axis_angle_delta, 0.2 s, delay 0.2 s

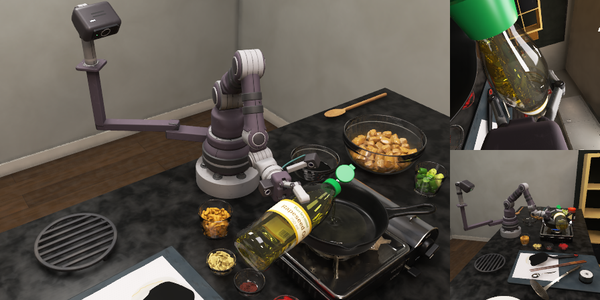R 363 192 211, 88 48 -1, 2 -1 100, 72. Camera 1006 168 765, -82 -14 -55, -18 98 0

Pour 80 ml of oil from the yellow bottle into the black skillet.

position: 0.0 0.0 0.0; rotation: -0.94 -0.34 -0.08 0.1; gripper: 6.6
